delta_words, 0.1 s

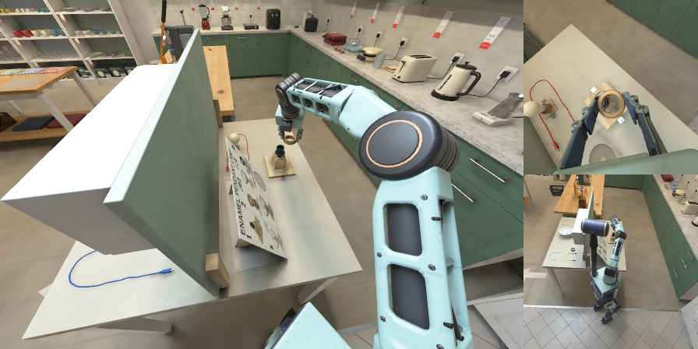R 125 447 645, 15 88 45, 94 1 -34, 55. Base. Head 48 47. Camera 670, 0 73 68, 100 0 0

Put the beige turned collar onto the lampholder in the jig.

R left 28 down 22 away 27 tipaway 1 ccw 2 close 9 B500500500 E500500
